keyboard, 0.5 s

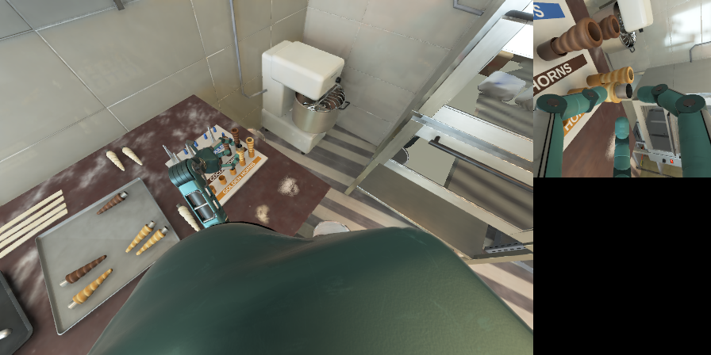R -138 546 436, 59 39 71, 74 -62 -28, 41, tips 0 -29 152, 25 15 152, -24 14 151. Base. Camera 1472, 0 86 50, 100 0 0

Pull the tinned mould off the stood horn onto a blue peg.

> d22 r3 w23 i6 e1 j7 thumb 0 -1 1 index 0 0 1 middle -1 1 2
